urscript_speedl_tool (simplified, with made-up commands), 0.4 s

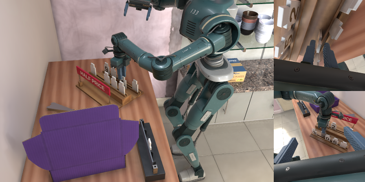R -4 598 1423, -20 43 -88, -98 -14 15, 110. L -79 839 1207, 4 100 -3, 58 0 81, 20. Base. Camera 925, 0 61 79, 100 0 0

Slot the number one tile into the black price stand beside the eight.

right: speedl(in_tool([0.000, 0.000, 0.000, 0.00, 0.00, 0.00]), a=5)
right: rq_move(0)
left: speedl(in_tool([0.002, 0.000, 0.036, 0.00, 0.00, 0.00]), a=5)
left: rq_move(208)
set_base([0.000, 0.000, 0.000])
